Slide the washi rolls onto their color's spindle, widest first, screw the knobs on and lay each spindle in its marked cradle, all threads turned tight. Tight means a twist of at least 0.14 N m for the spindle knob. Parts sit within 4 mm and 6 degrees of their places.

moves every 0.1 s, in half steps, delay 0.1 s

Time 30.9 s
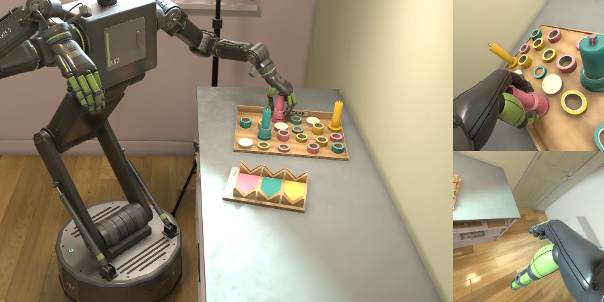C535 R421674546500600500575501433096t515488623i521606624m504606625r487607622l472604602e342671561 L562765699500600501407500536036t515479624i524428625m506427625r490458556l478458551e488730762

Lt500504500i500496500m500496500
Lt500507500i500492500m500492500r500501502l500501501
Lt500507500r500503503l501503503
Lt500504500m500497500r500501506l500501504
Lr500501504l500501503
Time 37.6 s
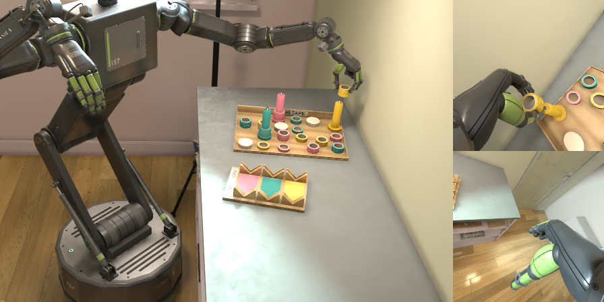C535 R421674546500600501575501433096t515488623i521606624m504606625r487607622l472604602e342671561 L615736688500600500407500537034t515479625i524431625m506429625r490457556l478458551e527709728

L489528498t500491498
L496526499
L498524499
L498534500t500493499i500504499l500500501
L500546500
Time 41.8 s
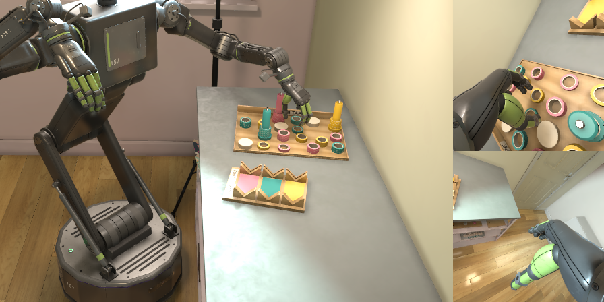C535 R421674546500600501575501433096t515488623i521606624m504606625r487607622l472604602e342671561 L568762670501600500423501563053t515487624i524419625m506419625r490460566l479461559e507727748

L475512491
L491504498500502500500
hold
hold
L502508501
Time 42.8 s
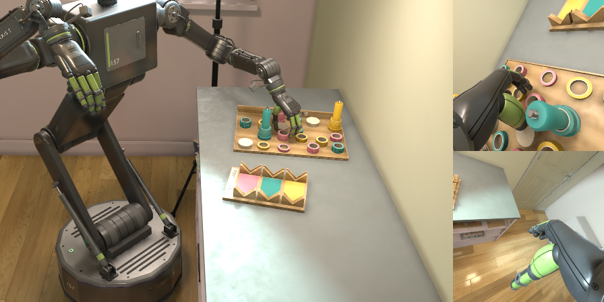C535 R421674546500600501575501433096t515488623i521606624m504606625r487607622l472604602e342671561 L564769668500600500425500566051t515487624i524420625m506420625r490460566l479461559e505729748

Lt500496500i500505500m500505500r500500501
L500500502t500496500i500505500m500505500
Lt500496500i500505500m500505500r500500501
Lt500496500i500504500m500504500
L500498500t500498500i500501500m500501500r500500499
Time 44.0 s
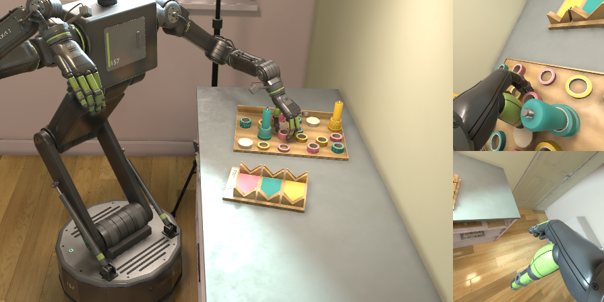C535 R421674546500600501575501433096t515488623i521606624m504606625r487607622l472604602e342671561 L564768669500600500425500566035t515478624i524428625m506428625r490460561l479461555e505729748

L501412529
L501412547r500499497l500500498
L502420561
L502428571
L502432578t500488498r499499499l500499499
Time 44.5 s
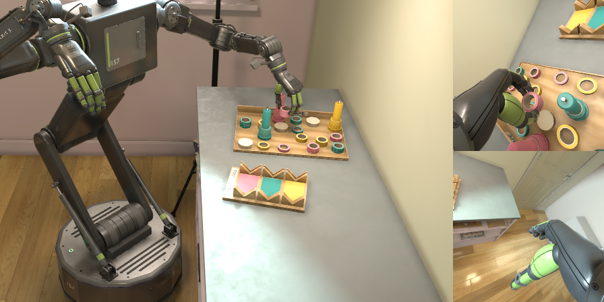C535 R421674546500600501575501433096t515488623i521606624m504606625r487607622l472604602e342671561 L565749678500600500425500566035t515478624i524429625m506428625r491459558l479460552e507718757

L502438580e477472540
L503444575e475496526
L503468557r500499499l500499499
L503494538
L502504518
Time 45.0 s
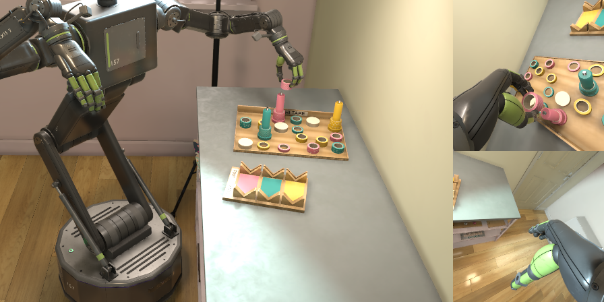C535 R421674546500600500575501433096t515488623i521606624m504606625r487607622l472604602e342671561 L566734697500600500425501566035t515478624i524429625m506428625r490459557l478459551e501713766

L501502506
hold
hold
hold
hold
L487510499
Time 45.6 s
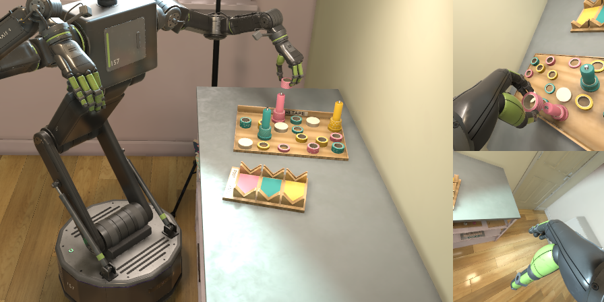C535 R421674546500600500575501433096t515488623i521606624m504606625r487607622l472604602e342671561 L566735700500600500425500566035t515478624i524429625m506428625r490458556l478458551e500714767

L477520497
L477528497
L485530499
L492528500
L498522499
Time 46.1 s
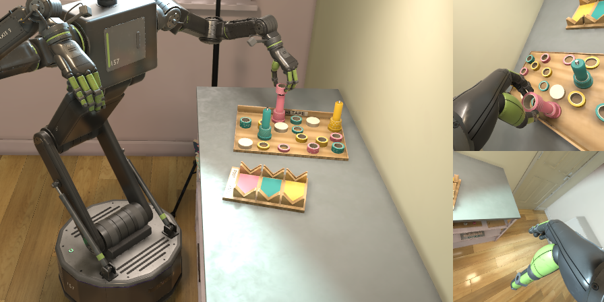C535 R421674546500600500575501433096t515488623i521606624m504606625r487607622l472604602e342671561 L562741699500600500425500566035t515478624i524429625m506428625r490458556l478458551e496718767

L500522500
L500526500
L500538500
L500546500
L500550500
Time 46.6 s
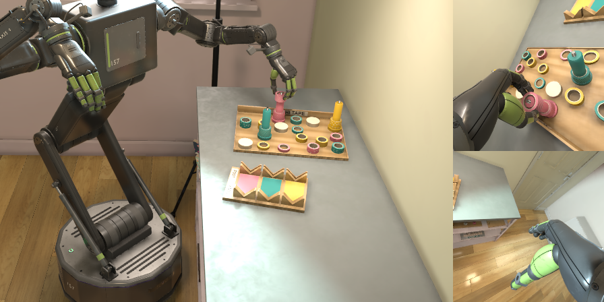C535 R421674546500600500575501433096t515488623i521606624m504606625r487607622l472604602e342671561 L562750699500600500425500566035t515478624i524429625m506428625r490458556l478458551e493722766

L500548500
L500536500
L500526500t501491498i500505499m500505499r500499500
L500512500t500497500i500502500m500502500
Lt500501500i500499500m500499500r500501500
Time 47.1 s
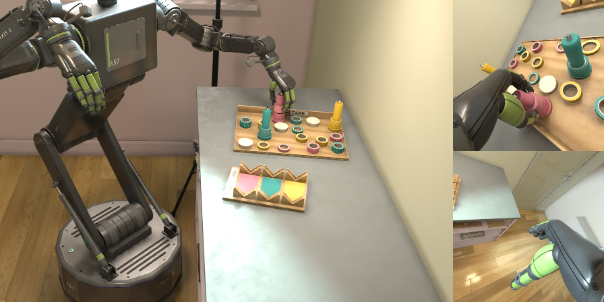C535 R421674546500600500575501433096t515488623i521606624m504606625r487607622l472604602e342671561 L562761699500600500425500566035t515479624i524429625m506428625r490458556l478458551e490726765

Lt500503500i500497500m500497500r500501500
Lt500504500i500495500m500495500
Lt500508500i500492500m500492500r500500503l500501504
Lt500506500m500494500r500501504l500501503
Lm500497500r500501508l501502505
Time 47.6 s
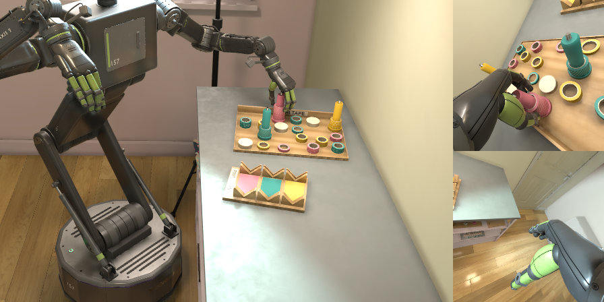C535 R421674546500600500575501433096t515488623i521606624m504606625r487607622l472604602e342671561 L562761699500600500425500566049t515485624i524422625m506421625r490459558l478459553e490726765

Ll500500503
Ll500500503
Lr500500502l500500503
Ll500500502
Lr500500501
Ll500501501
Ll501501501
L500496500
L498482500
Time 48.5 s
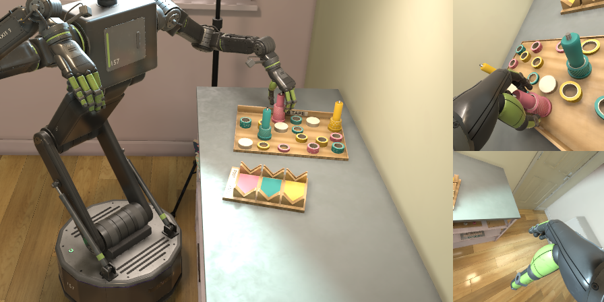C535 R421674546500600500575501433096t515488623i521606624m504606625r487607622l472604602e342671561 L562761699500600500425500566053t515488624i524419625m506419625r490460566l478461559e490726765

L496464499500502500500
L483450488500506500500
L466446471500510500500
L448472455500516500500
L441506448500520500500
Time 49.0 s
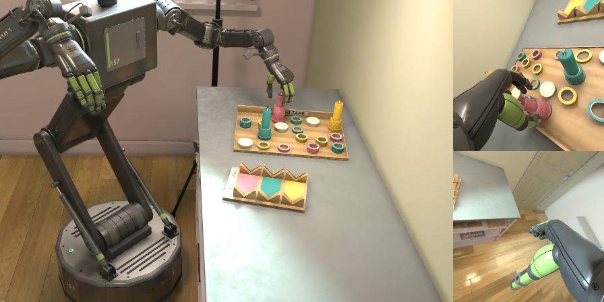C535 R421674546500600500575501433096t515488623i521606624m504606625r487607622l472604602e342671561 L558751696500600500428500569053t515488624i524419625m506419625r490460566l479461559e492723766

L448540455500518500500
L464560467500512500500
L482560484
L495544495498502500500
L498524500
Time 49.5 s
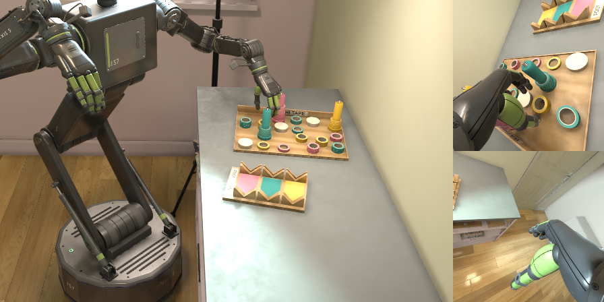C535 R421674546500600500575501433096t515488623i521606624m504606625r487607622l472604602e342671561 L547761686501600500437500578053t515488624i524419625m506419625r490460566l479461559e489727765

hold
hold
hold
L502510500
L502520500
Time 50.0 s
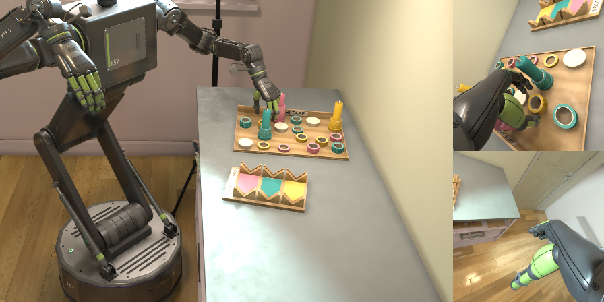C535 R421674546500600500575501433096t515488623i521606624m504606625r487607622l472604602e342671561 L547764686500600500438501578053t515488624i524419625m506419625r490460566l479461559e488728765

L502524500
L500524500t500494500i500506500m500506500
L500518500t500497500i500501500m500501500
L500512500t501493499i499503500m500503499r500500499l500500499
L502506500t500496500i500504500m500505500r499500500l500500501
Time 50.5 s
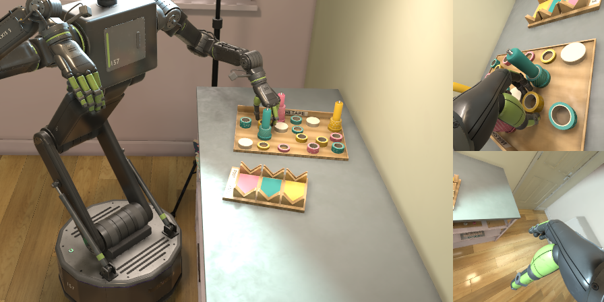C535 R421674546500600500575501433096t515488623i521606624m504606625r487607622l472604602e342671561 L547770686500600500438501578047t515484624i524422625m506422625r490460566l479461559e486730764

L503502497t500496500m500505500l500500501
Lt500497500i500504500m500504500r500500501l500500501
L501498498t500502500i500504500m500499500
Lt500497500i500501500m500502500r500500499l500500499
Lt500492499i500502500m500504499r500500497l500500497
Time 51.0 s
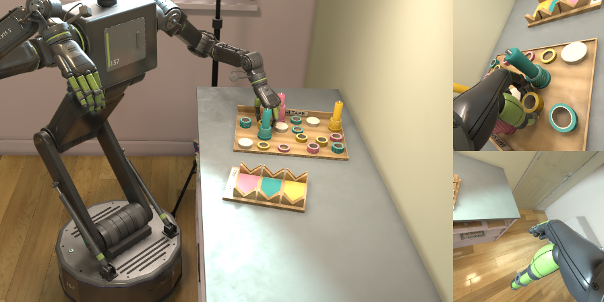C535 R421674546500600500575501433096t515488623i521606624m504606625r487607622l472604602e342671561 L547771685500600500438501578040t515482624i524428625m506426625r490460566l479461560e487731763

Lt501487498i499504499m500506498l501500497
Li499505499m500506498r500500497
L500496502t501488498i499507499m500508498r500500497l501499497
L499478502
L498454500r500500497
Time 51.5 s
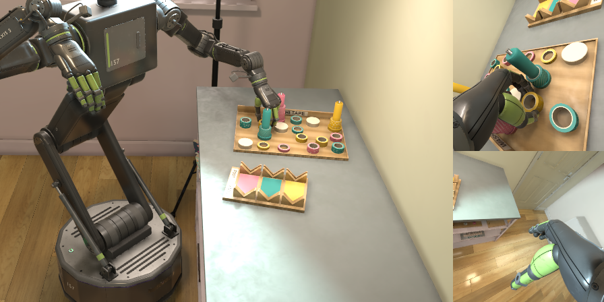C535 R421674546500600500575501433096t515488623i521606624m504606625r487607622l472604602e342671561 L547770685500600500437501578035t515479624i523429625m506428625r490460562l479460556e487731763

L502426500t500488498m500506499r500500497l500500498
L511406502
L531404503502498501500i500505499r500499497l500500498
L554416504500496502500
L579436504500494500500
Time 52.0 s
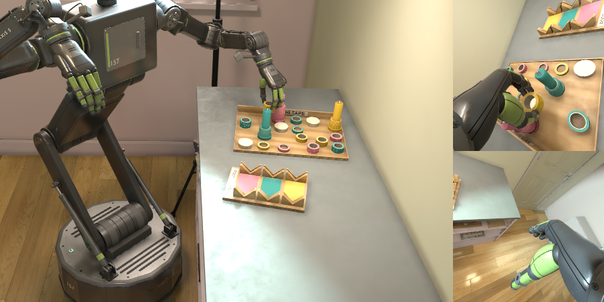C535 R421674546500600500575500433096t515488623i521606624m504606625r487607622l472604602e342671561 L552749685500600500437500577035t515479624i524429625m506428625r490459558l479460553e495723764

L594460505500494500500i499505499r500499499l500499499
L602472505500492500500
L604480506500492498500
L604482506500492498500r499499499l500499499
L604484504498492499500
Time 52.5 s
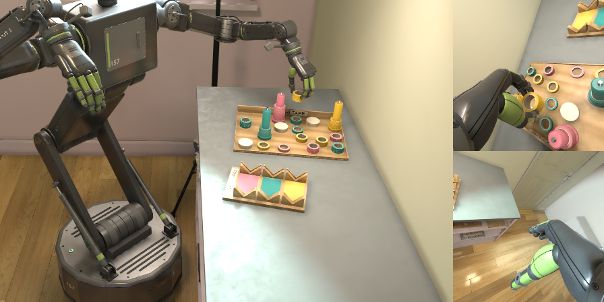C535 R421674546500600500575501433096t515488623i521606624m504606625r487607622l472604602e342671561 L579740687500600501432499573035t515479624i524429625m506428625r490458557l478459551e511712757

L604484504500492498500
L604486504500492498500
L604484504500492498500
L599486503500492498500
L579488502
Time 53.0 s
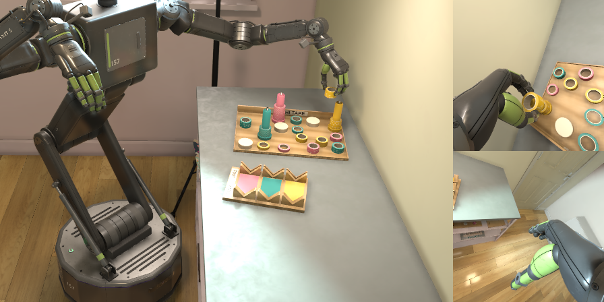C535 R421674546500600500575501433096t515488623i521606624m504606625r487607622l472604602e342671561 L610736688499600499426500567035t515479624i524429625m506428625r490458556l478458551e527706732

L556492501501496498500
L527496500
hold
L498498500
hold
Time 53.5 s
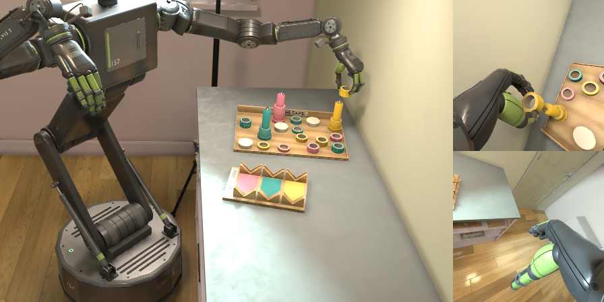C535 R421674546500600500575501433096t515488623i521606624m504606625r487607622l472604602e342671561 L618735688500600500425500566035t515479624i524429625m506428625r490458556l478458551e530701724

L498500500
L487510499
L475518500
L478524501
L486528501
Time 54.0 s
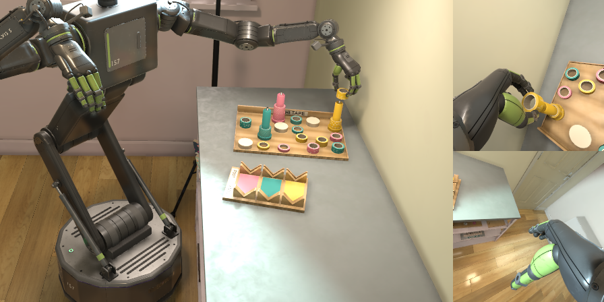C535 R421674546500600501575501433096t515488623i521606624m504606625r487607622l472604602e342671561 L614739688500600500425500566035t515479624i524429625m506428625r490458556l478458551e528706728

L494524499
L498520499
L498522500
L498528500
L498536500
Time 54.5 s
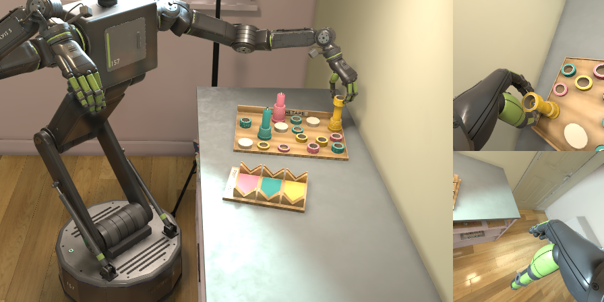C535 R421674546500600501575501433096t515488623i521606624m504606625r487607622l472604602e342671561 L614745688500600500425500566035t515479624i524429625m506428625r490458556l478458551e527708728

L498546500
L498550500
L498548500
L498538500
L498524500t500491498i500504499m500505498
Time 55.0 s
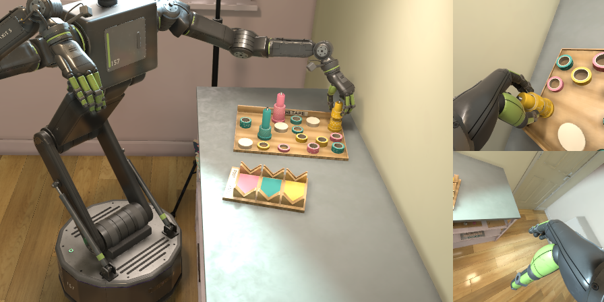C535 R421674546500600500575501433096t515488623i521606624m504606625r487607622l472604602e342671561 L613758688500600500425500566035t515479624i524429625m506428625r490458556l478458551e526712727

L498510500t500497500i500501500m500502500
Lt500501500i500499500m500499500
Lt500503500i500497500m500497500
Lt500505500i500495500m500495500
Lt500507500i500492500m500492500r500500503l501502504
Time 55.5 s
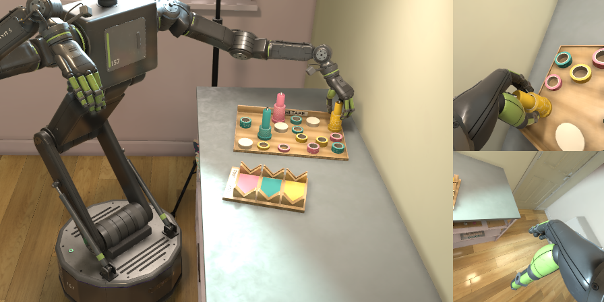C535 R421674546500600500575501433096t515488623i521606624m504606625r487607622l472604602e342671561 L614761688500600500425500566040t515482624i524427625m506425625r490458556l478458551e525713726

Lt500505500m500495500r500501504l500501503
Lr500502507l501502506
Lr500500504l500501503
Lr500500504l500500503
Ll500500502
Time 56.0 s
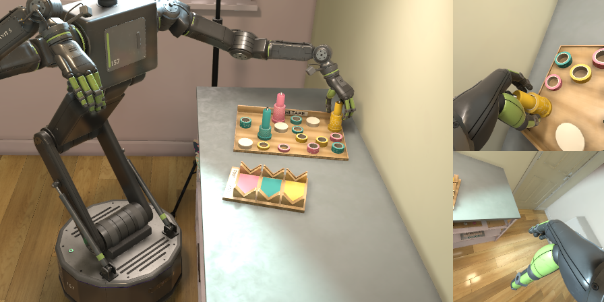C535 R421674546500600501575501433096t515488623i521606624m504606625r487607622l472604602e342671561 L614761688500600500425500566052t515487624i524420625m506419625r490459563l478460557e525713726

Lr500500502
Lr500500502
Ll501500501
Lr500501501
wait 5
L498476500
L496448501
L488422501500502500500
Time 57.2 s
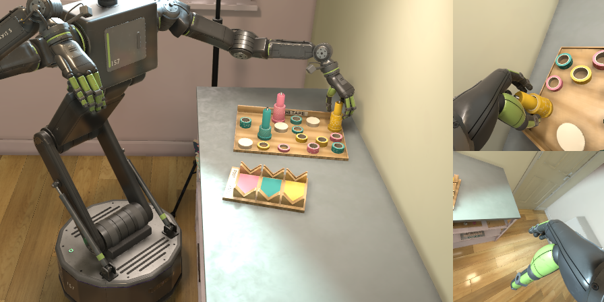C535 R421674546500600501575501433096t515488623i521606624m504606625r487607622l472604602e342671561 L613756688500600500425500566053t515487624i524420625m506419625r490460566l479460559e525712727

L473406500500504500500
L445414501500506500500
L418440503500510500500
L400470501500512500500
L391490501500512502500
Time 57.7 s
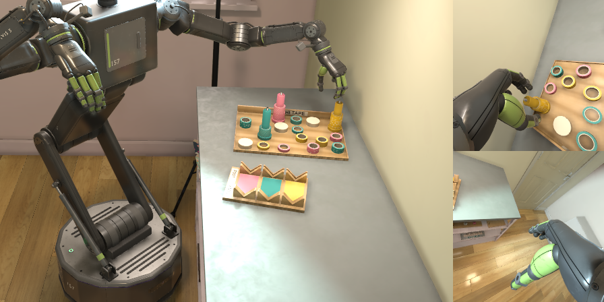C535 R421674546500600501575501433096t515488623i521606624m504606625r487607622l472604602e342671561 L600738688501600500429501570053t515487624i524420625m506419625r490460566l479460559e523711739

L387502500499514502500
L388504497499514502500
L390504497500514502500
L389504499500514502500
L389506501499514502500
